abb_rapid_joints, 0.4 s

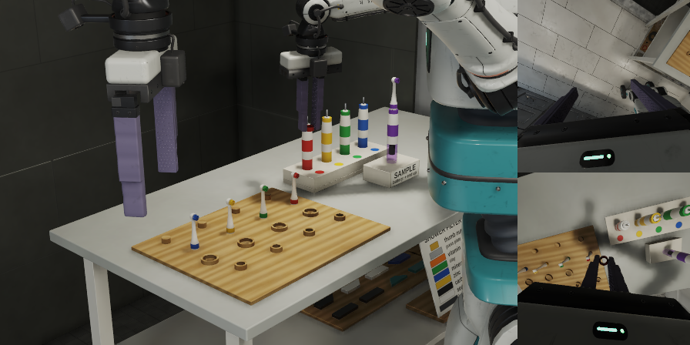R joints 64 86 -73 106 -97 81 -103, 386 -475 179, 4 -4 -100, -83 -55 -1, 21. L joints -33 129 32 83 123 -87 13, 470 422 392, 0 0 -100, 0 -100 0, 128. Torso joints 389. Base. Camera 178 1340 769, 16 -92 -36, -99 -17 -2
T_ROB_R: MoveAbsJ [64.2,85.6,-72.7,105.9,-97.1,81.3,-103.0], vmax, fine, tool0;
T_ROB_R: g_MoveTo 20.8;
T_ROB_L: MoveAbsJ [-32.8,129.1,31.8,82.7,122.8,-87.2,13.5], vmax, fine, tool0;
T_ROB_L: g_MoveTo 128.0;
Set_torso [388.9];
Set_base [0.0,0.0,0.0];

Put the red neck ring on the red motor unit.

T_ROB_R: MoveAbsJ [65.7,86.0,-69.3,91.0,-94.7,84.4,-119.5], vmax, fine, tool0;
T_ROB_R: g_MoveTo 0.0;
Set_base [-0.2,0.0,0.0];
